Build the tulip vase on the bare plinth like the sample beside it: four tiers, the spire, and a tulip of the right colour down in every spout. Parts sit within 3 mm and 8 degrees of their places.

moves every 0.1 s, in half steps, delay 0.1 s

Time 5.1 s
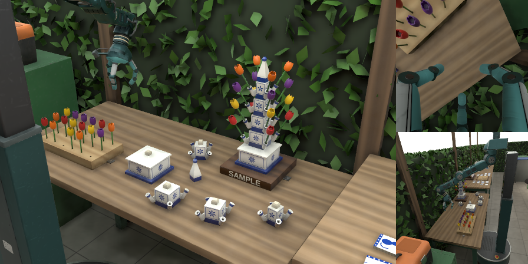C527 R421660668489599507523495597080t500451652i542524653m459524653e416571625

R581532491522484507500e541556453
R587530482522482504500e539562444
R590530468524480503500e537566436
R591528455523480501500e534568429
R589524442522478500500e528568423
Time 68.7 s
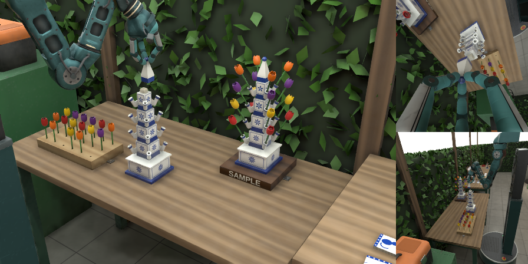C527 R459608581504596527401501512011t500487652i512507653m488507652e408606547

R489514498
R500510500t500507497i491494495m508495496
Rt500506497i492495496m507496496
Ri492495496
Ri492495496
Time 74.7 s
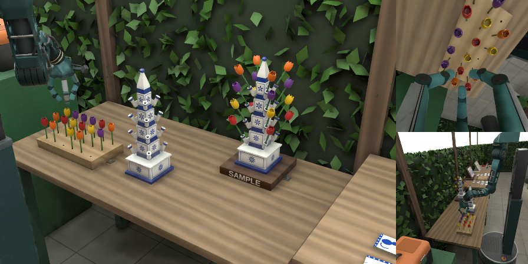C527 R374664632500600500438500421034t500475653i521512652m478513652e380607554

R482542510501494502500
R493528504
R498516501
hold
hold
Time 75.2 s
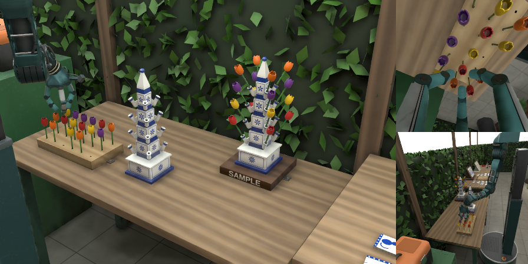C527 R370672634500600500442500419034t500475653i521512652m478513652e378606557

R501500502
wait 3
R501508497
R501516497502498499500
R501528497
R502536499
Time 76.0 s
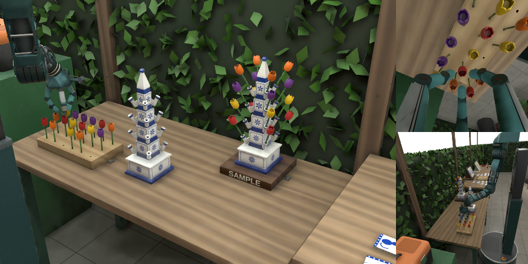C527 R370674634500600500442500419034t500475653i521512652m478513652e378606557

R500536500
R500528500
R500518500
R500510500
R500504500
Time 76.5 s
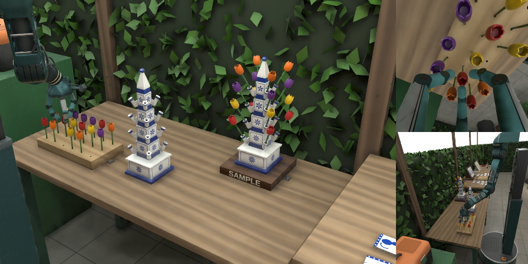C527 R370682634500600500442500418034t500475653i521512652m478513652e378606558

hold
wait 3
Rt500505500i496498500m504498500
hold
Rt500505500m504498500
Rt500505500i496498500m504498500
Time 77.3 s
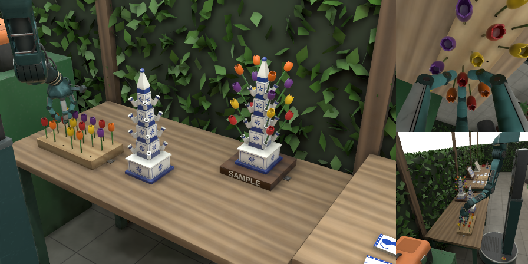C527 R370682634500600501442501418026t500479653i519511652m481511652e378606558

Rt500505500i496498500m504498500
Rt500505500i496498500m504498500
Rt500502499i498499499m503498499
Rt500505497i494496496m507496496
Rt500508496i489494494m511494494
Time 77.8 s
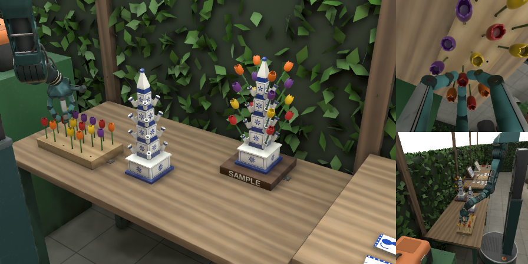C527 R370682634500600501442501418021t500483653i517510653m483510653e378606558

Rt500508496m511494494
R500494500
R500484500
R500464500
R503438501
R514418510496506498500
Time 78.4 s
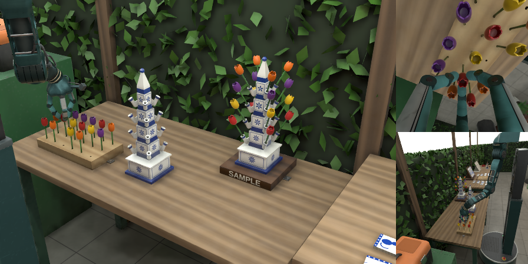C527 R370679634500600501442501418019t500484652i516509652m484509652e378606557

R532408526488512493500
R553404532478518489500
R569404521465522485500
R582408495460522484500
R589414471459520482500
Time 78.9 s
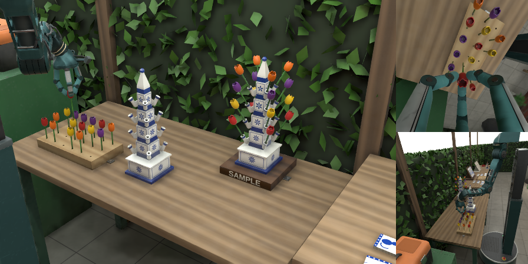C527 R381655638507599486433494426019t500484652i516509652m484509652e378602569

R597428454464518483500
R606444450473516485500
R614462451481516486500
R620478460487518485500
R623494465492520484500
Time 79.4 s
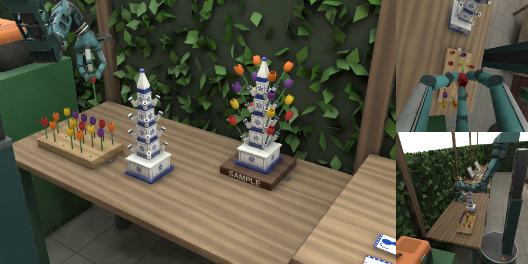C527 R408637627514589457420485442019t500484652i516509652m484509652e385598577

R626506468496520483500
R624518469502520484500
R620534470503520486500
R600552473503518491500
R572566478504514495500
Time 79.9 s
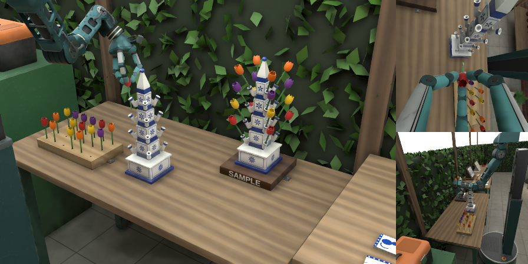C527 R440640618516586452409494459019t500484652i516509652m484509652e397598575

R539566483503510498500
R516556484504506499500
R503540486
R499524488
R500512493500500500500
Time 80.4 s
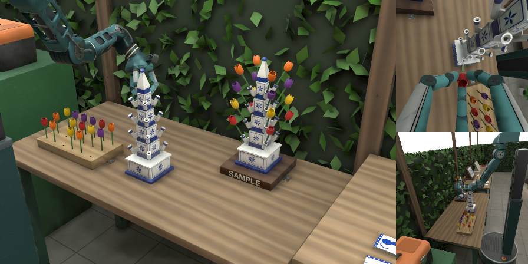C527 R451655613514587452406497467019t500484652i516509652m484509652e402598573

Ri489495495m511495495
Ri489495495m511495495
Ri489495495m511495495
Ri489495495m511495495
Ri489495495m511495495
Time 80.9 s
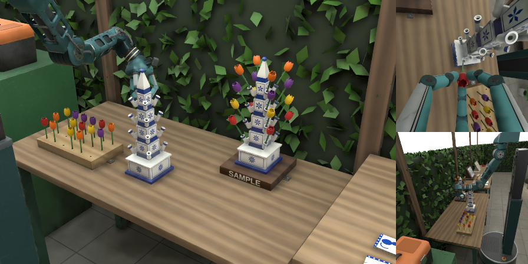C527 R451656612514587452406497467019t500484652i516509652m484509652e402598573

Ri489495495m511495495
Ri489495495m511495495
Ri489495495m511495495
R502504499i489495495m511495495
R503512493497502502500i489495495m511495495
R504522488498502504500i489495495m512495495
R504528485i489495495m512495495
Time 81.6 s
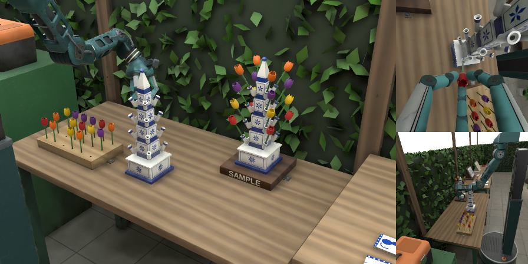C527 R451658611512586451405495468019t500484652i516509652m484509652e402598573

R504532481i489495495m512495495
R504534481i489495495m512495494
R502528484i489495495m512496494
R502520489i489495495m512496494
R501510494i489495495m512496495
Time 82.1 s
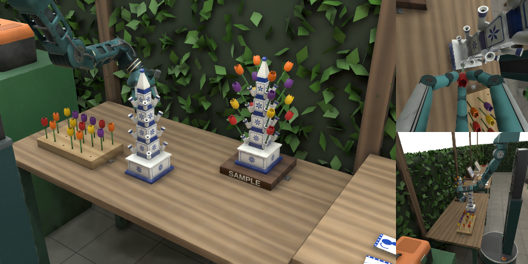C527 R452666606512587451405495468019t500484652i516509652m484509652e402599570

R501504497i489495495m512496495
Ri489495495m512496495
R500500500i489495495m512496494
Ri489495495m512496494
Ri489495495m512496494
Ri489495495m512496495
Ri489495495m512496495
Ri489495495m512496495
Rt500503499i494498498m506498498
Rt500499500i499500500m501500500
Ri501500500m499500500
Rt500499500i501501500m499501500
Rt500498500i502501500m498501500
Rt500497500i502501500m498501500
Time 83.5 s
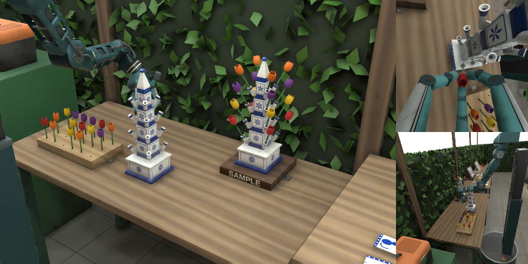C527 R452667606512587451405495468023t500482652i517510652m482510653e402599570

Rt500493500i506503500m495503500
Ri504502500m496502500
Rt500495500
hold
R499496503
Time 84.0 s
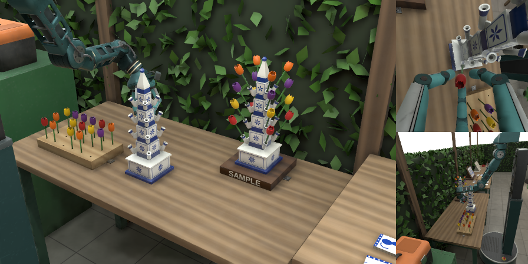C527 R452667606512587451405495468034t500475652i522513652m478513653e402600570

R498486511
R495476521
R489468529i501500500
R471474539503500501500
R445490544507498500500
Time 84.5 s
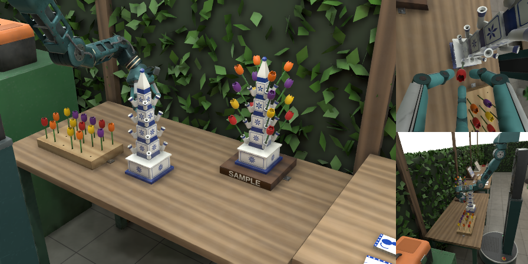C527 R451662610512587452405495468035t500474652i522513652m477513653e402598572

R420510547511496502500
R401522546514496503500
R389526544516496502500
R383528538518496502500
R381528535519496504500
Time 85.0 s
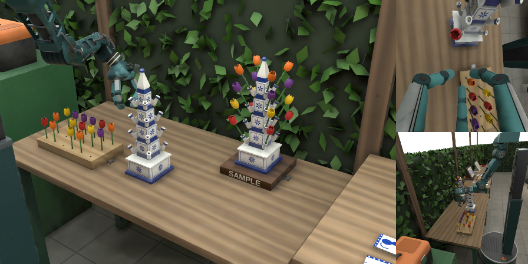C527 R429665622513591461407498464036t500474652i523513652m477513653e393598575

R380526530518496505500
R379522524518496505500
R377518518519496507500
R375514512517496508500
R375510508517496508500
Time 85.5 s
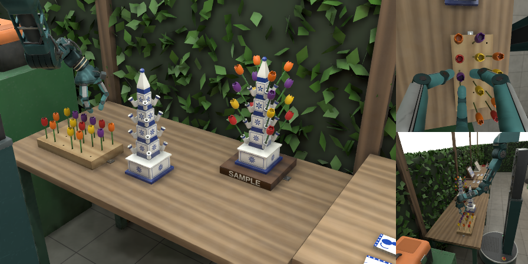C527 R397671630511597478408501460036t500474652i523513652m477513653e381600572

R376508502518496509500
R377506496518496509500
R386506493517496510500
R400506491514496510500
R425516493510496508500
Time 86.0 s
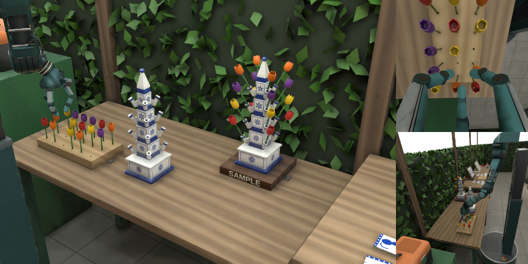C527 R364674631505600494410502457036t500474652i523513652m477513653e370601567

R453530495506498506500
R477536499
R493536500
R500528500501500502500
R503516501
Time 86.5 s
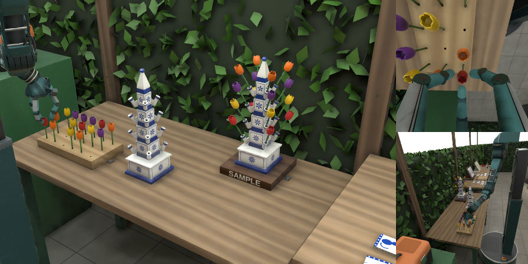C527 R352681630501600500410500456036t500474652i523513652m477513653e365600568

R502508499
hold
hold
hold
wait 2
Rt500505500i496498500m505497500
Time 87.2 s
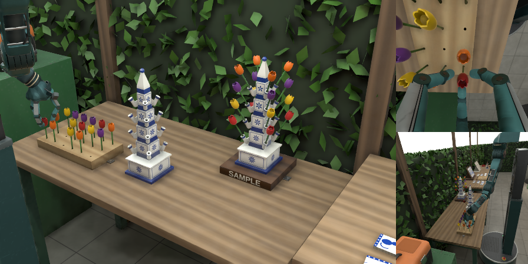C527 R352683630500600500410500456036t500474652i523513652m477513653e365599569

hold
Rt500505500i496498500m505497500
Rt500505500i496497500m505497500
Rt500505500i496498500m505497500
Rt500505500i496497500m505497500
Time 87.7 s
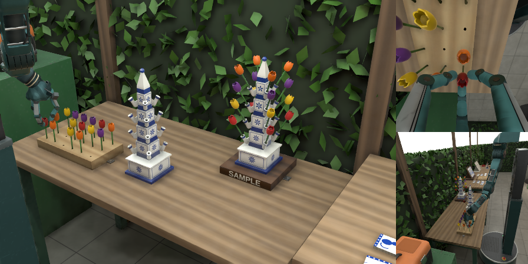C527 R352683630500600500410500456023t500481652i518510653m483510653e365599569

Rt500501499i498499499m503498498
Rt500504498i494496497m507496496
Rt500507496i490494494m510494494
Rt500509496i488493494m511494494
R500496500
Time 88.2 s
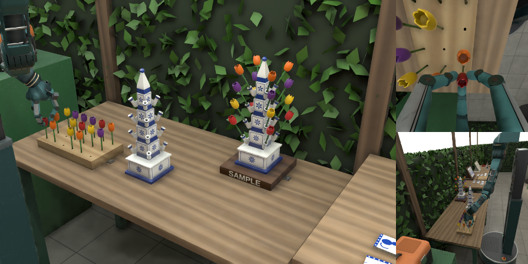C527 R352683630500600500410500456020t500482652i517510652m485508652e365600569

R500486500i489494495
R500468500
R500446500
R512430504497502502500
R534424511492504503500
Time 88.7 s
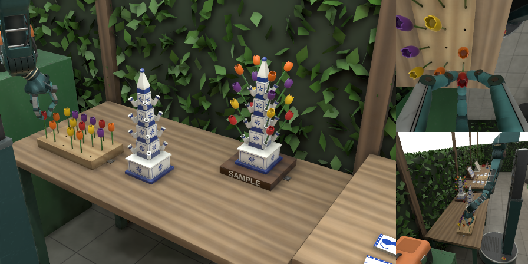C527 R352675630500600500410500456019t500483652i517510652m485508652e367601566

R563426522487506506500
R592436529483510511500
R612446533483510514500
R622454531485510513500
R627462523489508512500
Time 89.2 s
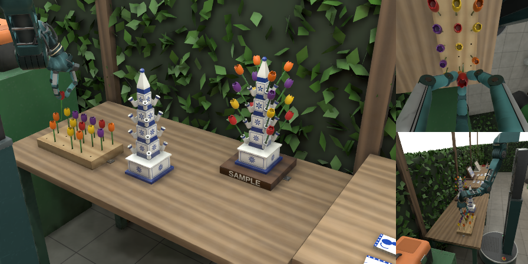C527 R374657636490599488408487463019t500483652i517510652m485508652e375600571

R628468517492508513500
R629474509493506512500
R629478502495506511500
R631480493498506511500
R631482486498506511500
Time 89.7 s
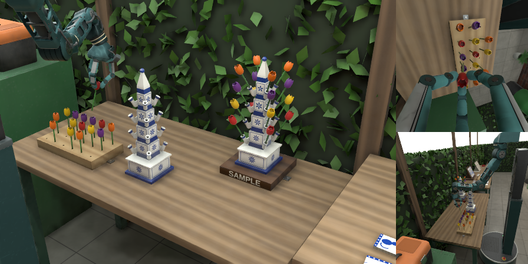C527 R408650639478596482408473471019t500483652i517510652m485508652e392596579

R630486477500504510500
R627490470501504509500
R626494461502504506500
R623496453502506506500
R619500444503506508500
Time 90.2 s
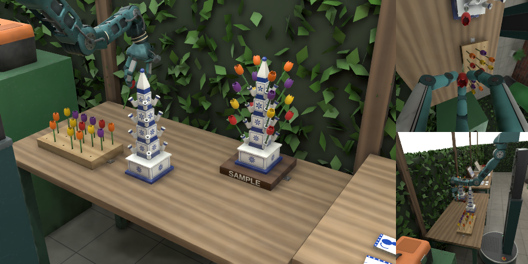C527 R442647631468593483410465475019t500483652i517510652m485508652e410592579

R615502434504506507500
R609506426503504505500
R604508418503504505500
R596512411503506505500
R587516404503508505500
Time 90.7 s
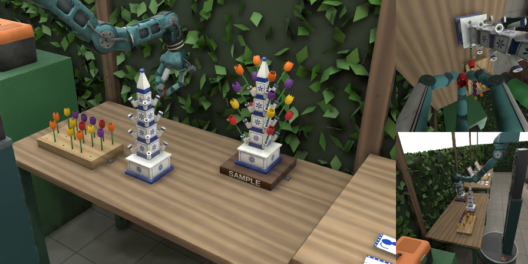C527 R471648612461591488411459478019t500483652i517510652m485508652e427588572

R576520405503506505500
R559522409503506505500
R539524425503504505500
R522524447502504503500
R508520468
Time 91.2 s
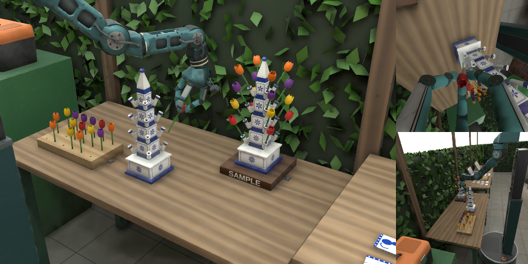C527 R487654589456589493413455481019t500483652i517510652m485508652e438586560

R498516487
R496510498
hold
R498502501
hold
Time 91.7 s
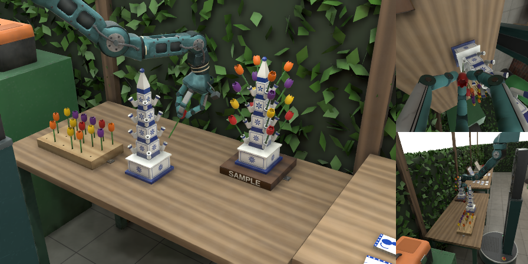C527 R487657586456589494412455482019t500483652i517510652m485508652e439586558

hold
hold
R493508500498498501500
R487518499496498501500
R483526500496498501500
R482530498
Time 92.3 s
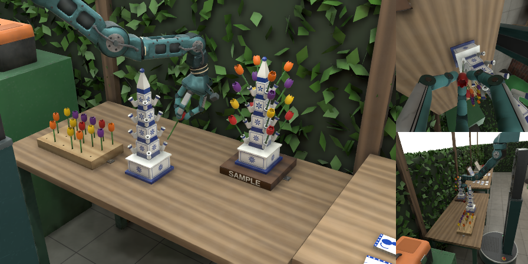C527 R486659586455589492413455482019t500483652i517510652m485508652e438587558

R481532496
R482530495i489493494m510495495
R486522497
R492516498
hold
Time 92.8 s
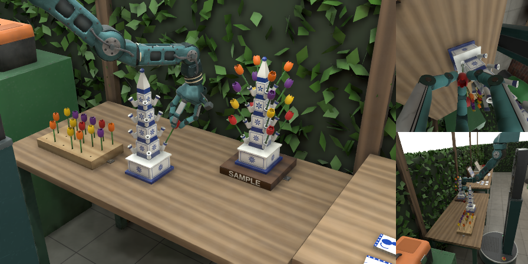C527 R481666585455589491413454482019t500483652i517510652m485508652e435589558

hold
R500500500
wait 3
Rt500504499i495496498m505497498
Rt500500501i499500500m501500500
Rt500499500i501500500m499500500
Rt500498500i501501500m499501500
Rt500498499i502501499m498501499
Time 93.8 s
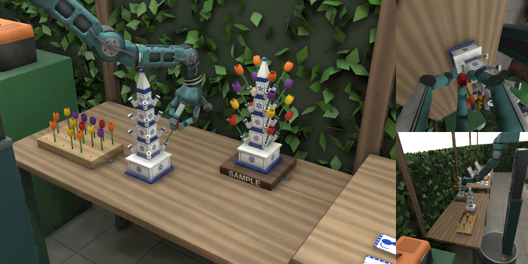C527 R481667585455589491413454482022t500481653i518510653m484509653e435589558

Rt500497499i502501499m498501499
Rt500494500i505503500m494504500
Ri504502500
hold
hold
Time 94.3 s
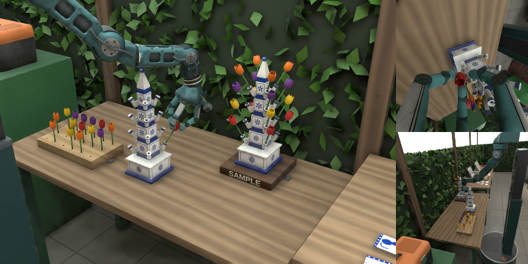C527 R481667585455589491413454482033t500475652i522513652m479512652e435589558

R503494501
R509486503
R517474508
R521464513
R510466529497500499500
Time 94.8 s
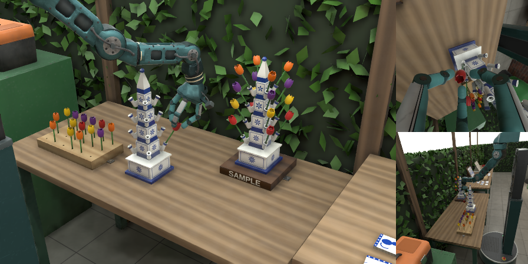C527 R483664586455589491413454482036t500474653i523513652m478513653e436588558

R485478553496498498500
R454490575497498495500
R432498589496498493500
R414506594494500492500
R405512591494500492500
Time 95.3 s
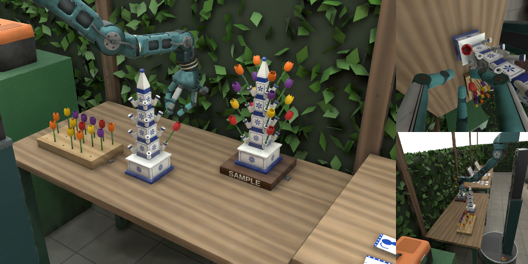C527 R476660601458590488412457482036t500474653i523513652m478513653e432587566

R398514581496498491500
R394516572498498489500
R387520562497500488500
R382522554498500487500
R378522544500500486500
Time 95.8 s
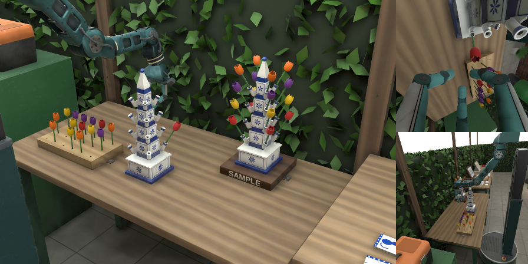C527 R449664622468593484408465483036t500474653i523513652m478513653e414593575

R375520534503498486500
R373520523504498485500
R371520513504498485500
R370520504508498483500
R368518495509496482500
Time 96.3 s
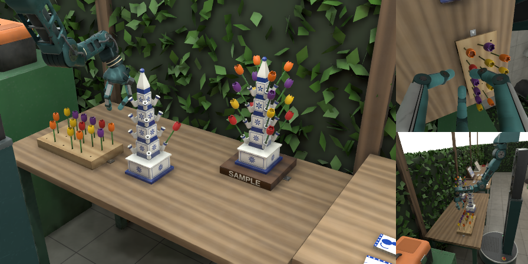C527 R416669630482597485404479481036t500474653i523513652m478513653e394600572

R373516487512496482500
R385514484514496485500
R408518482515496490500
R436528483512496492500
R464536490507498496500
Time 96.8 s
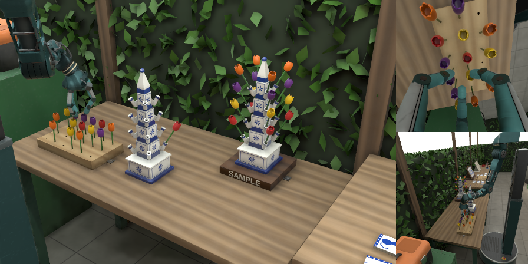C527 R385674628498600497403497476036t500474653i523513652m478513653e380605561

R486540497
R497534502
R500524500
R500512500
hold
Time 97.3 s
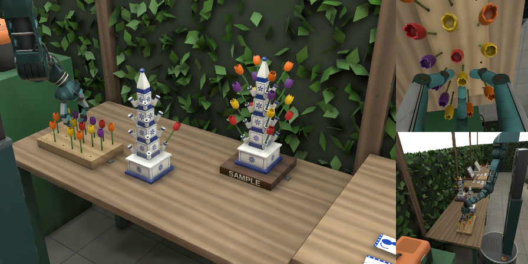C527 R380683627500600500403500475036t500474653i523513652m478513653e378605561

hold
hold
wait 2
Rt500505500i497498501m505497500
hold
Rt500505500i496498500
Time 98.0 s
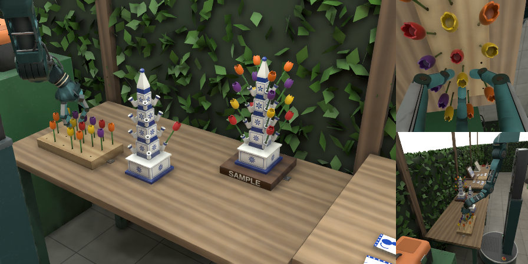C527 R380683627500600500403500475034t500475653i522513652m478513653e378605561

Rt500505500i495497500m505497500
Rt500505500i495497500m505497500
Rt500505500i495497500m505497500
Rt500501499i498499499m502499499
Rt500504498i494497497m506497497
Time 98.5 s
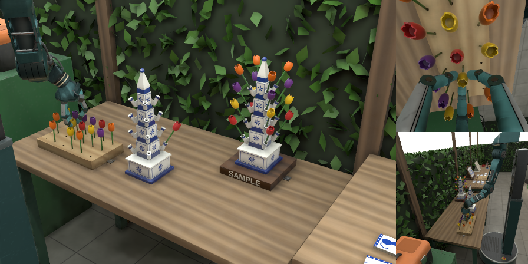C527 R380683627500600500403500475021t500482653i517510653m484509654e378605561

Rt500507496i490494494m510494494
Rt500509496i488493494m512493494
R500494500i489494494
R500484500m511494494
R500462500
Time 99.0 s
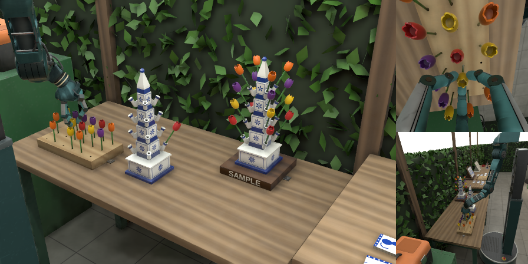C527 R380682627500600500403500475019t500483652i516509652m485508652e378605561

R503438501
R516416506499500498500
R537398516495500496500
R561396515489500495500
R584406506483500492500
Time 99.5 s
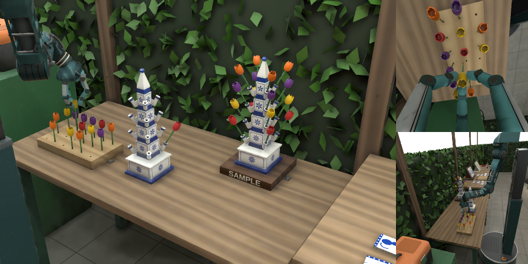C527 R386661628502600498403501475019t500483652i516509652m485508652e379605560

R601424489474502491500
R610440474470502491500
R617458462467502494500
R620468460467502494500
R624474462471502493500
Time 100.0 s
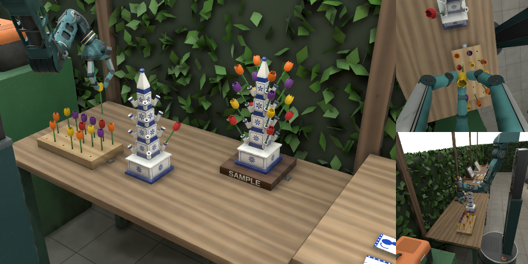C527 R414645622507596473403501477019t500483652i516509652m485508652e387602568

R626478468477502494500
R619482472481502493500
R606488474484502494500
R585498476488500493500
R559508480494500494500
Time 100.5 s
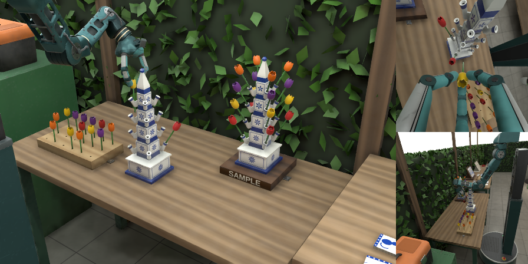C527 R445640613511589455402501479018t500483652i516509652m485508652e399598574

R532514483
R512512489499500498500
R503508493
R499504498
hold
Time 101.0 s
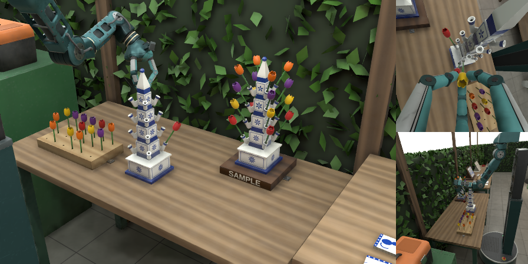C527 R451642610512587453402502479018t500483652i516509652m485508652e402598573

hold
R500500500
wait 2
R502510496498500501500
R503520491
R503528486
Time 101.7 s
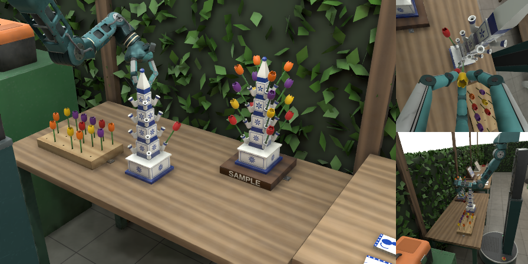C527 R451644609512587452402502479018t500483652i516509652m485508652e402598572

R503530483
R505532482
R503530483
R501524487
R502514492
